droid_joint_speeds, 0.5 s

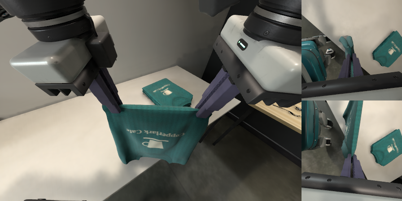R joints 117 37 -72 122 -62 102 1, 317 -107 386, 16 7 -98, 99 0 16, 6. L joints 131 39 -87 122 -57 92 -5, 318 107 385, 16 -7 -99, 99 0 16, 8. Torso joints 402. Base. Camera 152 6 574, 71 5 -70, 7 -100 0

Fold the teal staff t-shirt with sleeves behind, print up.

[0.00, 0.00, 0.00, 0.00, 0.00, 0.00, 0.00, 0.94, 0.00, 0.00, 0.00, 0.01, -0.01, 0.00, -0.01, 0.94, 0.000, 0.000, 0.000, -0.642]
